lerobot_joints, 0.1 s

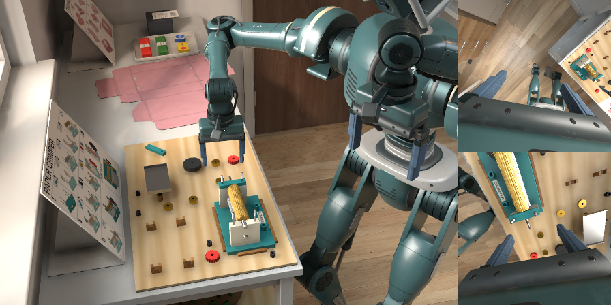R joints 57 76 -67 128 -102 88 -5, 336 -305 160, 0 0 -100, 83 -56 0, 88. L joints 138 44 -107 96 -55 104 -129, 405 218 478, 0 0 -100, 0 -100 0, 110. Torso joints 414. Base. Camera 1103 657 1065, -51 -63 -58, -75 66 -4
{"right_j1.pos": 57.1, "right_j2.pos": 75.8, "right_j3.pos": -67.1, "right_j4.pos": 128.3, "right_j5.pos": -101.8, "right_j6.pos": 87.8, "right_j7.pos": -4.8, "right_grip.pos": 80, "left_j1.pos": 138.0, "left_j2.pos": 44.3, "left_j3.pos": -106.6, "left_j4.pos": 95.9, "left_j5.pos": -54.6, "left_j6.pos": 104.4, "left_j7.pos": -128.7, "left_grip.pos": 100, "t1.pos": 413.8, "forward.pos": 0.0, "left.pos": 0.0, "turn_left.pos": 0.0}

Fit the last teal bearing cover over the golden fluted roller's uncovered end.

{"right_j1.pos": 55.0, "right_j2.pos": 83.8, "right_j3.pos": -66.3, "right_j4.pos": 124.3, "right_j5.pos": -98.9, "right_j6.pos": 83.0, "right_j7.pos": -9.3, "right_grip.pos": 80, "left_j1.pos": 138.0, "left_j2.pos": 44.2, "left_j3.pos": -106.6, "left_j4.pos": 95.9, "left_j5.pos": -54.6, "left_j6.pos": 104.4, "left_j7.pos": -128.8, "left_grip.pos": 100, "t1.pos": 413.8, "forward.pos": -0.2, "left.pos": -0.1, "turn_left.pos": 0.0}
